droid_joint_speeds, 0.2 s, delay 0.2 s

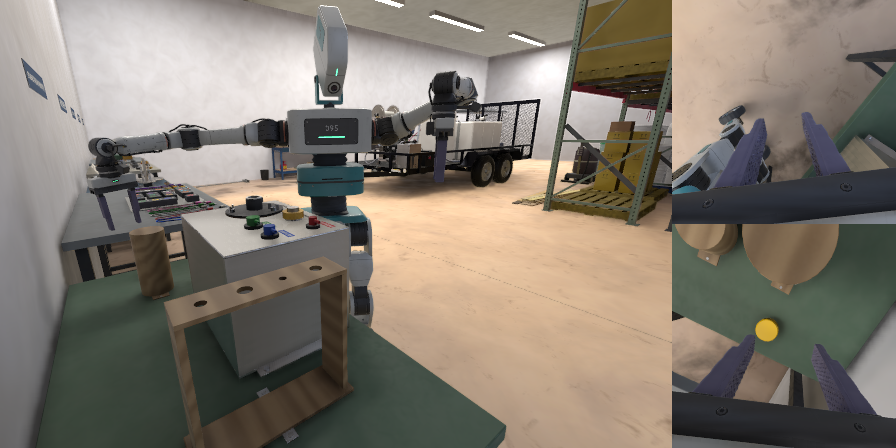R joints 108 97 -111 59 -91 90 -86, 239 -743 230, -6 3 -100, 74 -67 -7, 74. L joints 130 50 -122 97 -66 88 -69, 462 290 389, 0 0 -100, 95 -33 0, 47. Torso joints 397. Base. Camera 1362 -122 522, -95 10 -28, 11 99 -2

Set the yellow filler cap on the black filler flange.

[-0.29, 0.15, -0.57, 0.21, 0.45, -0.84, -0.64, 0.42, -0.01, 0.00, -0.01, 0.01, -0.01, -0.01, 0.00, 0.64, 0.006, 0.000, 0.000, 0.00]
